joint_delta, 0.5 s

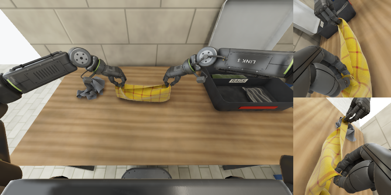R joints 108 50 -115 104 -58 38 140, 509 -114 164, 7 7 -99, 23 97 9, 0, tips 13 35 103, 20 49 105, 6 47 105, -9 36 47, -18 35 43. L joints 82 55 -82 104 105 -54 -33, 508 133 164, 6 -8 -99, -24 97 -9, 0, tips 14 -37 102, 20 -48 104, 4 -46 103, -9 -36 47, -18 -35 43. Torso joints 706. Base. Head 0 52. Camera 129 0 549, 61 0 -79, 0 -100 0

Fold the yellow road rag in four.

R510549439620423438577500t502516493i498491497m499491496r500500500l501499501 L456566482623447551560500t501488495i499508497m500505497r500501499l500500500 B500500500
